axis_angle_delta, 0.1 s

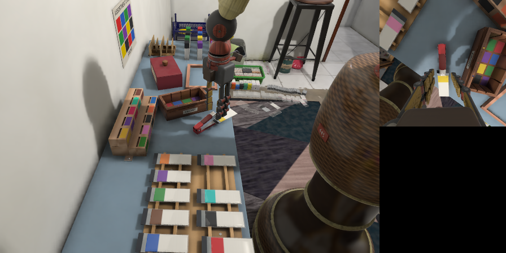R 517 -129 59, -2 -1 -100, 63 -77 0, 47. Camera 611 536 553, -1 -76 -65, -100 1 0

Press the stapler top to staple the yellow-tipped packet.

position: 0.2 0.2 1.2; rotation: 0.82 -0.58 0.02 0.9; gripper: 0.9
